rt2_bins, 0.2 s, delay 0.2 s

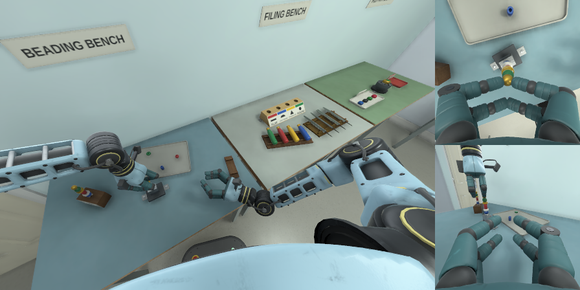R 360 -23 97, 56 83 0, 83 -56 -1, 18, tips 19 -17 132, 19 17 131, -19 17 131, -19 -17 131. L 376 200 119, 0 0 -100, -23 -97 0, 8, tips 19 12 108, 19 -12 108, -19 -6 108, -19 5 108. Base. Camera 126 -16 619, 59 -13 -79, -21 -98 0

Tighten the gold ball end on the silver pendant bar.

0 128 128 128 128 128 128 211 128 128 128 128 128 128 128 128 128 128 128 128 133 131 128 128 128 46 255 128 128 128 128 128 128 128 128 128 128 128 128 128 128 128
